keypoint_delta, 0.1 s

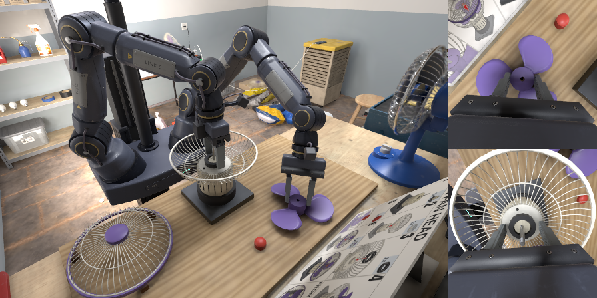R -42 396 548, 1 100 0, 46 0 -89, 66. L 186 509 490, -12 90 -42, -96 0 26, 47. Base. Camera 565, -2 56 83, 100 4 0

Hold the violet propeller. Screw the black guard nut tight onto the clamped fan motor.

R501501499464499468532499532 L500500500510500497491500502 B500500500
